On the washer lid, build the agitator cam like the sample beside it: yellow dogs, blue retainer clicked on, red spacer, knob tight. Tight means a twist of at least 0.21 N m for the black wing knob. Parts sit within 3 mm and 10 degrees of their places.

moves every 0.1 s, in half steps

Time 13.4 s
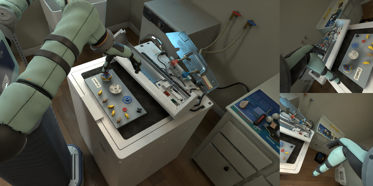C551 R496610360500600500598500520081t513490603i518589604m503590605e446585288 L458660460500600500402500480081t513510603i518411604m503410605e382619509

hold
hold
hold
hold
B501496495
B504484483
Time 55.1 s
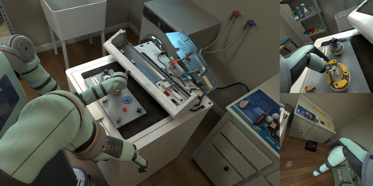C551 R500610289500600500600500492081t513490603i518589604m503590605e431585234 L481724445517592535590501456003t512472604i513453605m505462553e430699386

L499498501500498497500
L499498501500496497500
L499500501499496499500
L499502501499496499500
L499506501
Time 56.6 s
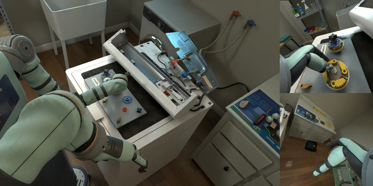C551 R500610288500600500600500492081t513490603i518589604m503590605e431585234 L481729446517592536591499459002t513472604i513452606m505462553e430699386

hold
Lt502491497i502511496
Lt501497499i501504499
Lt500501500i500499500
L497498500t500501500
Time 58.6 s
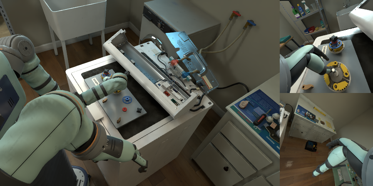C551 R500610289500600500600500492081t513490603i518589604m503590605e431585234 L480726446517592535591499458016t512482605i513444605m505463562e430699385

L497448500t500511500i500493500e511494501
L499446499500504500500t500510499e510496508
L503458497497518503500e496504517
L509472495496534504500t501499500e482514530
L517484492494554505500t501493500e463526555
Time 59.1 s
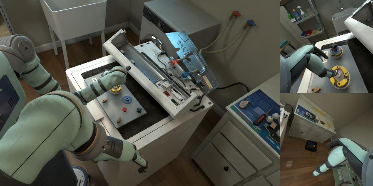C551 R500610288500600500600500492081t513490603i518589604m503590605e431585233 L482715444520593531584499446030t512493604i513437605m505463562e430700388

L523494487491572508500t500492500e455526557
L526496484491584511500e453522556
L529496482491590511500e456516567
L531498480492592512500e461508582
L532498482496592514500e467498592
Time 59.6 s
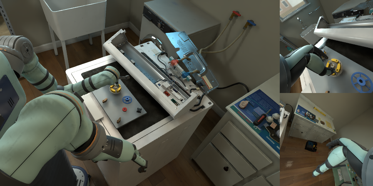C551 R500610288500600500600500492081t513490603i518589604m503590605e431585234 L490714439524597506522500402023t513485604i513437605m505463562e418705406

L532498482499592514500e474488596
L534500480499592514500e479478602
L534506480501592513500e483466607
L532516479504592513500e488454606
L534528478507590510500
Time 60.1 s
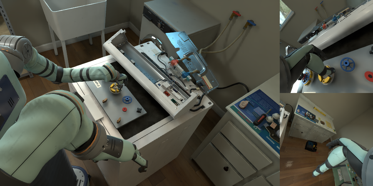C551 R500610289500600500600500492081t513490603i518589604m503590605e431585234 L499717433507600494440500420022t512485604i513437605m505463562e412698433

L532538479507588507500
L526538481507578505500
L521530484506562503500
L513516491503538500500
L507506496501520499500
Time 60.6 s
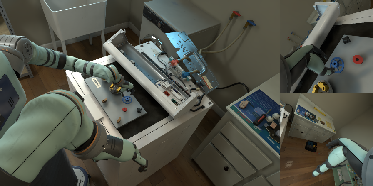C551 R500610289500600500600500492081t513490603i518589604m503590605e431585234 L505727428499600499404499471022t512485604i513437605m505463562e413688446

hold
hold
hold
hold
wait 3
L497496497
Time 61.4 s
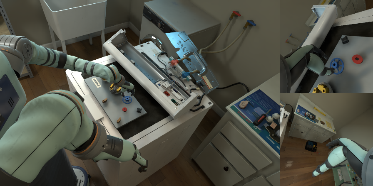C551 R500610289500600500600500492081t513490603i518589604m503590605e431585234 L506727428499600500403499474022t512485604i513437605m505463562e413688447

hold
hold
hold
L499500499
L499504499
L497512497501500499500
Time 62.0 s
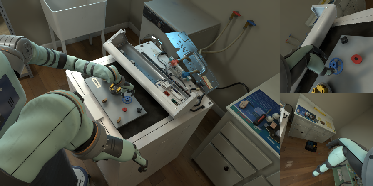C551 R500610289500600500600500492081t513490603i518589604m503590605e431585234 L506728428499600500403499474022t512485604i513437605m505463562e413688447

L497520497
L497524500
L497522500t500498500i500503500
L497514497t500496500i500505500
L499508499i500505500
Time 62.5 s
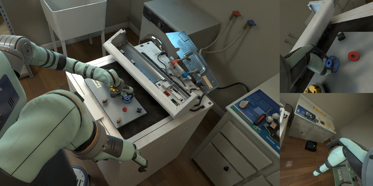C551 R500610289500600500600500492081t513490603i518589604m503590605e431585234 L506734427500600500403500474018t513483604i513441605m505463562e413690445

Lt500496500i500505500
Lt500496500i500505500
Lt500496500i500505500
Lt500496500i500505500
Lt500496500i500505500
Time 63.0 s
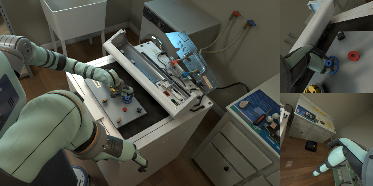C551 R500610289500600500600500492081t513490603i518589604m503590605e431585234 L506735428500600500403500474010t513478604i513447606m505463562e413690445

Lt500499500i500502500
Lt501496499i501505498
Lt501492498i502509497m500500497
Lt501489497i502511496
Li501510497
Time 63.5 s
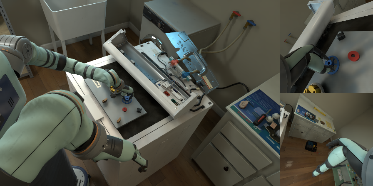C551 R500610289500600500600500492081t513490603i518589604m503590605e431585234 L506735428500600500403500474009t513477604i514449605m505463560e413690445

Lt500489497i501511497m500500497
L497494500
L497488500m500500497
L497476500
L497464500t501489497m500500498
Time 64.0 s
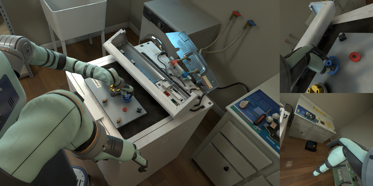C551 R500610289500600500600500492081t513490603i518589604m503590605e431585234 L506731428500600500403500474008t512477604i513449606m506463556e413689445

L491450502499498499500
L485438511499494499500i502511496m500500498
L472438523500490500500
L459444535501484501500
L448458544501480501500m500499498
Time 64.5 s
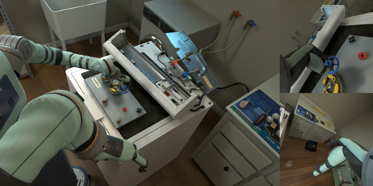C551 R500610289500600500600500492081t513490603i518589604m503590605e431585234 L499716434500600500406500465008t512477604i513449605m506463554e409686450

L445472547500478500500
L450484543500478500500
L459494535500482500500
L473504521501488501500
L485508511501494501500
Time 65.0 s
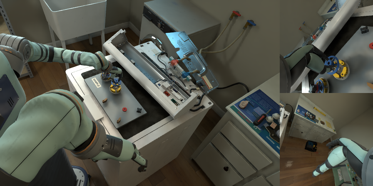C551 R500610289500600500600500492081t513490603i518589604m503590605e431585234 L488715443500600500413500451009t512477604i513449605m506462552e398685453

L493506504
L497504500
hold
hold
L496496498
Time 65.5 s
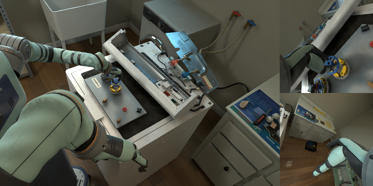C551 R500610289500600500600500492081t513490603i518589604m503590605e431585234 L488716443500600500413500451009t512477604i513449605m506462552e397685453

hold
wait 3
L497498500
L497502500
L496506498
L496510498t502489497
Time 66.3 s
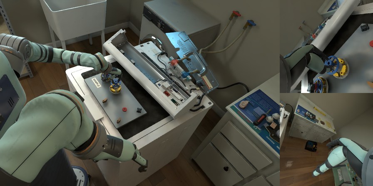C551 R500610289500600500600500492081t513490603i518589604m503590605e431585234 L488717443500600500413500451009t512477604i513449605m506462552e397685453

L497514500
L499514499
L499510499
L499504499
Le501496504
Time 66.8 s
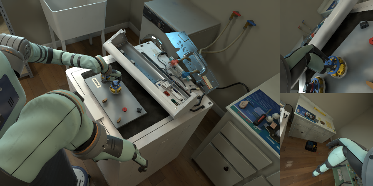C551 R500610289500600500600500492081t513490603i518589604m503590605e431585234 L488721443500600500413500451009t513477604i513449605m506462552e396686452

L497498500
hold
hold
hold
L499498499t501486496i502513495
L499500499t501485496i502514495
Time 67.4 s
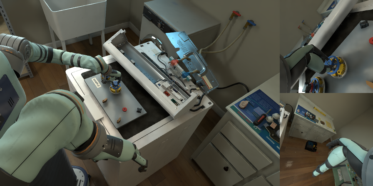C551 R500610289500600500600500492081t513490603i518589604m503590605e431585234 L488721444500600500413500451009t513477604i513449605m506462552e396686453

L497504497
L497508497
L497510500
L497514500
L499516499
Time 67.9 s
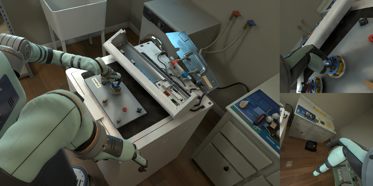C551 R500610289500600500600500492081t513490603i518589604m503590605e431585234 L488725443500600500413500451008t513476604i513449605m506462552e395686452

L499514499
L496516498
L496520498499500501500
L497522500
hold
hold
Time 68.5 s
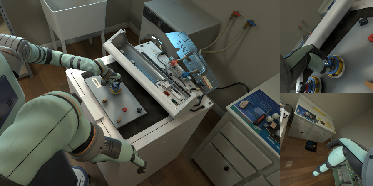C551 R499610288500600500600500492081t513490603i518589604m503590605e431585234 L488726443501600500413502451008t513476604i513448605m506462552e395687451

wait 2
L497518500
L497512500
L497504500
L497498500
L497492500
L497488500
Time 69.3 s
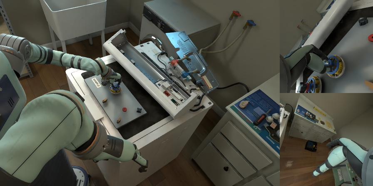C551 R500610289500600500600500492081t513490603i518589604m503590605e431585234 L488725444500600500413500451008t513476604i513448605m506462552e395687452

hold
L497492497
hold
hold
hold
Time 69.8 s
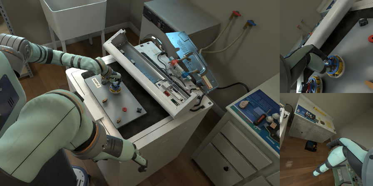C551 R500610289500600500600500492081t513490603i518589604m503590605e431585234 L488724443500600500413500451008t513476604i513448605m506462552e395686452

hold
L497498500
L497500500
L499500499
L497500497t501489497i502512496
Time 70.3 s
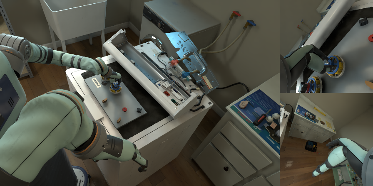C551 R500610289500600500600500492081t513490603i518589604m503590605e431585234 L488725444500600500413500451008t513476604i513448605m506462552e395687452

Lt500496499i500504499
Lt500501500i500499500
Lt500501500i500499500
Lt500502500i500498500
Lt500502500i500498500
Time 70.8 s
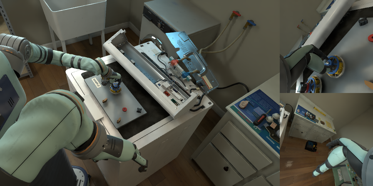C551 R500610289500600500600500492081t513490603i518589604m503590605e431585234 L488725443500600500413500451012t513478604i513446606m506462552e395687452

Lt500505500i500493500m500500501
Lt500506500i500493500m500501505
Lt500504500
Lm500500505
Lm500500505
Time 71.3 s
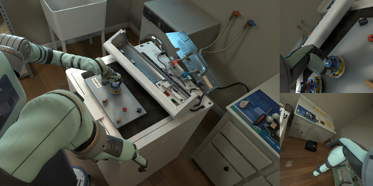C551 R500610289500600500600500492081t513490603i518589604m503590605e431585234 L488725443500600500413500451020t513483604i513439606m506463557e395687452

Lm500500504
Lm500501503
L497490500
L497482500
L499468499
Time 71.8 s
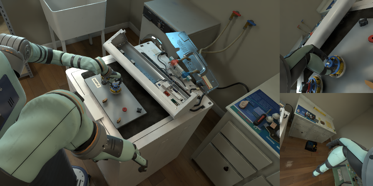C551 R500610289500600500600500492081t513490603i518589604m503590605e431585234 L488724443500600500413500451020t513484604i513438606m506464562e395686452

L499456499
L499462499
L499476499
L499488499
hold
